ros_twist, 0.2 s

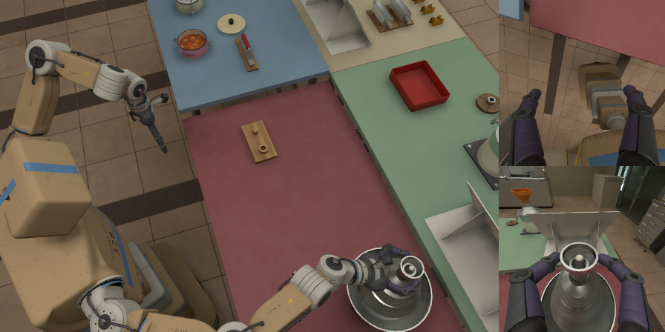R 672 -602 1110, 82 -44 -37, -48 -88 0, 56, tips 0 -41 146, 0 32 147. L 374 186 1073, 2 0 -100, -3 -100 0, 126, tips 0 75 146, 0 -74 147. Base. Camera 207 -609 2153, 27 41 -87, 80 -60 -3

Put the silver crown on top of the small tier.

right_twist: {linear: {x: -0.083, y: 0.046, z: 0.048}, angular: {x: 0.00, y: 0.03, z: 0.02}}
right_gripper: {position: 0.089}
right_thumb: {thumb_x: 0.000, thumb_y: -0.073, thumb_z: 0.000}
right_index: {index_x: 0.000, index_y: 0.095, index_z: 0.000}
left_twist: {linear: {x: 0.002, y: -0.001, z: -0.001}, angular: {x: 0.00, y: 0.00, z: 0.00}}
left_gripper: {position: 0.126}
left_thumb: {thumb_x: 0.000, thumb_y: 0.000, thumb_z: 0.000}
left_index: {index_x: 0.000, index_y: 0.000, index_z: 0.000}
cmd_vel: {linear: {x: 0.000, y: 0.000}, angular: {z: 0.00}}
